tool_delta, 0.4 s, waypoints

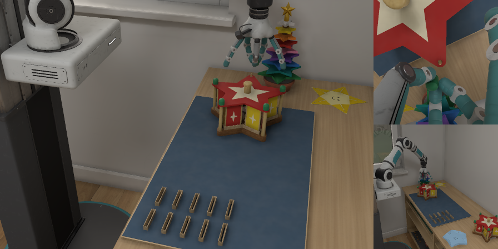R 222 623 1341, 1 100 0, 10 0 99, 11, tips 0 -13 146, 91 -29 145, 6 10 145, -10 13 147, -89 -29 146. Base. Camera 1561, 0 54 84, 100 0 0

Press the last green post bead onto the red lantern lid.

R508502517500501509489t500507496i500500500m500499500r505492495l499500500
